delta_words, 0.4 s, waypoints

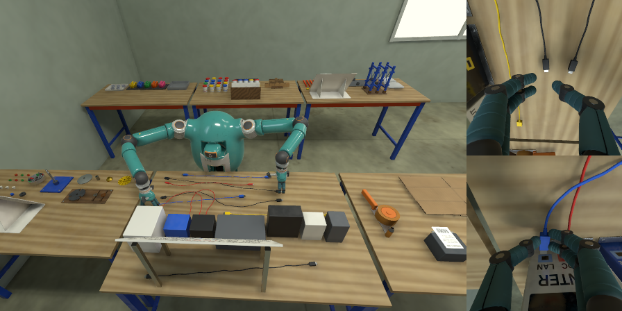R -532 1052 814, 0 99 -15, 100 -1 -6, 10, tips 0 -13 145, 12 15 146, -12 13 146. L 242 989 899, 6 100 -3, 9 2 100, 24, tips 0 21 145, 12 -20 147, -12 -20 147. Base. Camera 1966, -3 63 78, 100 4 0

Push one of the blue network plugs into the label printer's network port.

R left 1 down 2 near 11 tipaway 1 ccw 6 close 10t500516492i500487495m500486494 L open 1t500500500i500500500m500500500 B500500500
